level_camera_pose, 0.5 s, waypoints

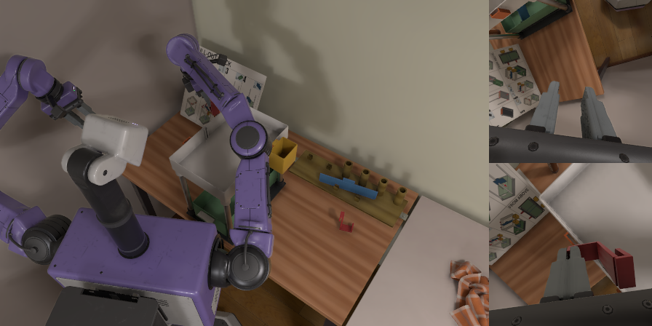R -149 815 922, 24 97 8, 35 -1 -94, 3. L -483 751 786, 33 93 16, -88 37 -29, 30. Base. Camera 1186, -4 77 63, 100 5 0
R463704480524597508535499406003 L379688446533593516412537471030 B500500500

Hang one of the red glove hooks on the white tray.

R438710469519597517569500427000
